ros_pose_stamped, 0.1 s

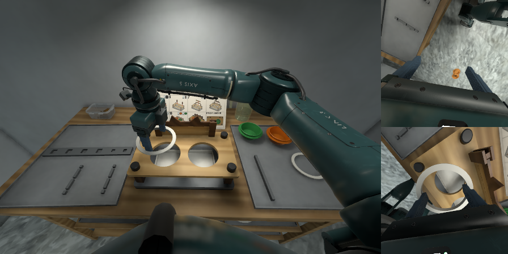R 437 44 207, 0 -1 -100, 90 -44 0, 85. L 239 410 277, 1 0 -100, -98 -18 -1, 110. Base. Head -10 42. Camera 112 -15 534, 73 -12 -67, -17 -99 0
right_pose: {position: {x: 0.4373, y: 0.0437, z: 0.2070}, orientation: {x: 0.849, y: 0.528, z: 0.000, w: 0.003}}
right_gripper: {position: 0.0846}
left_pose: {position: {x: 0.2388, y: 0.4103, z: 0.2768}, orientation: {x: -0.767, y: 0.642, z: -0.002, w: 0.003}}
left_gripper: {position: 0.1100}
base: {forward: 0.0000, left: 0.0000, turn_left: 0.000}
head: {pan: -0.166, tilt: 0.733}

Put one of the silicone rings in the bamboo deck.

right_pose: {position: {x: 0.4371, y: 0.0442, z: 0.2071}, orientation: {x: 0.849, y: 0.528, z: 0.000, w: 0.003}}
right_gripper: {position: 0.0976}
left_pose: {position: {x: 0.2386, y: 0.4112, z: 0.2764}, orientation: {x: -0.767, y: 0.642, z: -0.003, w: 0.003}}
base: {forward: -0.0024, left: -0.0079, turn_left: -0.001}
